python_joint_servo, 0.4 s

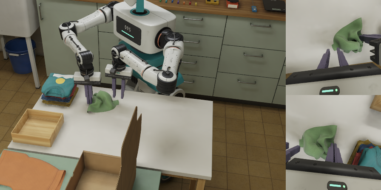R joints 83 4 -87 83 84 -91 30, 433 49 14, -2 2 -100, 75 -67 -3, 2. L joints 84 44 -83 133 88 -94 129, 315 137 49, 2 -2 -100, 65 -76 3, 30. Torso joints 282. Base. Camera 1249 1364 1184, -54 -60 -59, -76 65 3
right.servo_j([1.440, 0.077, -1.517, 1.447, 1.460, -1.585, 0.524])
right.gripper.move(0.002)
left.servo_j([1.461, 0.763, -1.452, 2.325, 1.527, -1.635, 2.259])
left.gripper.move(0.030)
torso.move(0.282)
base.move(0.000, 0.000, 0.000)

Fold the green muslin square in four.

right.servo_j([1.441, 0.079, -1.514, 1.451, 1.462, -1.585, 0.524])
right.gripper.move(0.000)
left.servo_j([1.466, 0.776, -1.443, 2.334, 1.539, -1.636, 2.247])
